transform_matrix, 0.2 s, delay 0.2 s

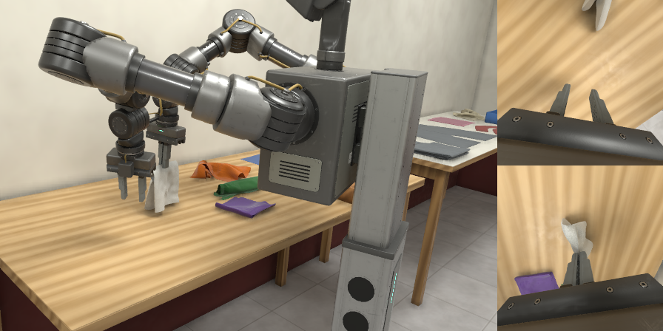R 532 -7 947, 6 0 -100, 100 0 6, 2. L 469 202 922, 10 -18 -98, -94 -34 -4, 37. Base. Camera -280 1061 1346, 42 -86 -28, -89 -46 7
right matrix: 0.000 0.998 0.059 0.532 1.000 0.000 0.003 -0.007 0.003 0.059 -0.998 0.947; gripper: 0.002
left matrix: 0.327 -0.939 0.103 0.469 -0.923 -0.341 -0.180 0.202 0.204 -0.036 -0.978 0.922; gripper: 0.037
base: 0.000 0.000 0.000

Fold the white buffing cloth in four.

right matrix: -0.003 0.984 0.176 0.501 1.000 0.003 0.000 -0.007 0.000 0.176 -0.984 0.917; gripper: 0.004
left matrix: 0.327 -0.939 0.103 0.469 -0.923 -0.341 -0.179 0.202 0.204 -0.037 -0.978 0.922
